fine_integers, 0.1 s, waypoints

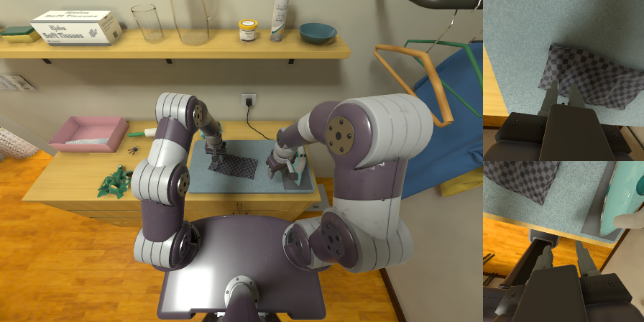R 336 -144 1078, 1 0 -100, 43 -90 0, 46. L 478 122 966, 0 0 -100, -11 -99 0, 24. Base. Head 0 57. Camera 12 0 1673, 54 0 -84, 0 -100 0
33582,-14440,107794,30611,6997,116,4645,47762,12152,96595,31364,-1653,-35,2382,0,0,0,14,10000

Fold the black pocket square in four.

33567,-14480,107857,30615,6999,117,4645,47963,12831,93807,31392,-1496,42,2382,-4,-54,0,26,9969
